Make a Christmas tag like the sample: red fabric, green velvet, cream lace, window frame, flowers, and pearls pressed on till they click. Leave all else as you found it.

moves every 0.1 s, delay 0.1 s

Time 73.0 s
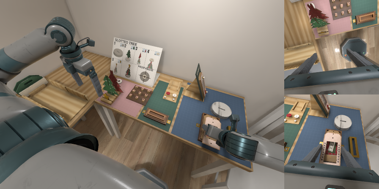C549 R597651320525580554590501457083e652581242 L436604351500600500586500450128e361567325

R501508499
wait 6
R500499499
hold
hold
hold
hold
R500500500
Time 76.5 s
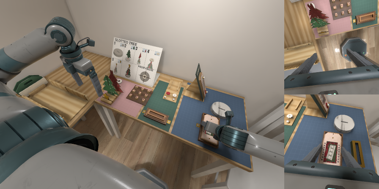C549 R602659330526580554590500457083e650583244 L436604351500600500586500450128e361567325

hold
hold
hold
hold
hold
R500499498500501500511
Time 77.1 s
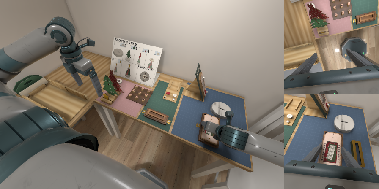C549 R602659329526580554590500457083e650583244 L436604351500600500586500450128e361566324

hold
hold
hold
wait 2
R501495499
R501490500
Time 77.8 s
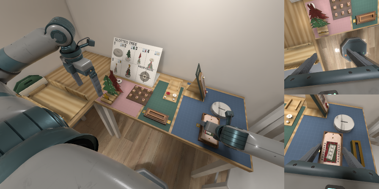C549 R602659329526580554590500456094e650583244 L436604351500600500586500450128e361566324

R499483501
R496479505501499500490
R488476517501496500500
R480478531500493500484e491487530
R472485543500490500500e485487541
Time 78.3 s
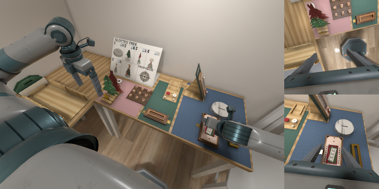C549 R599651333525580555591500459074e650581246 L436604351500600500586500450128e361567325

R467492550500489500489
R464497553500489500500
R464498553500489500489e474498544
R465498553500489500500e473496542
R465498553501489500489e472495540
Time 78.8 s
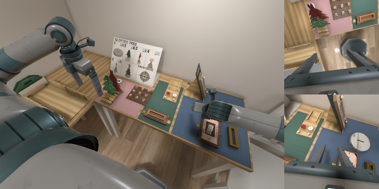C549 R585648356516580557597500474052e642577265 L436604351500600500586500450128e361566324

R464498553501488501500e470495539
R464499552501488501497
R465499552500488500500
R466501550500489500500
R471505543501491500500
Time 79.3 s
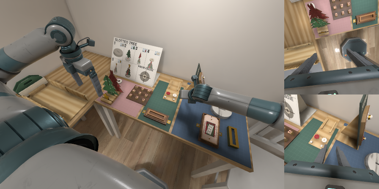C549 R567649382505581559600500493038e625575285 L436604351500600500586500450128e361566324

R478510533501493501500e472505522
R487516519e481507513
R495517508e489508506
R499513500e495509501
Re498507499
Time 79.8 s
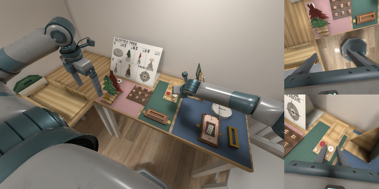C549 R561654391500580559600500499038e617577291 L436604351500600500586500450128e361566324

hold
hold
hold
R500503503
R500508506500501500500
R500511507500502500500
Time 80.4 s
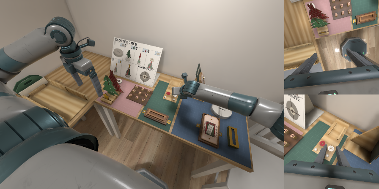C549 R561656391500580560600500499038e617579290 L436604351500600500586500449128e361566324

R500511505
R500509503
R500508500
R500505499
hold
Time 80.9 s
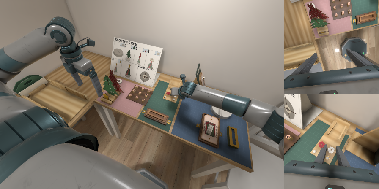C549 R561661394501580560600500497038e614582291 L436604351500600500586500450128e361566324

hold
hold
R501499499500500500486
hold
hold
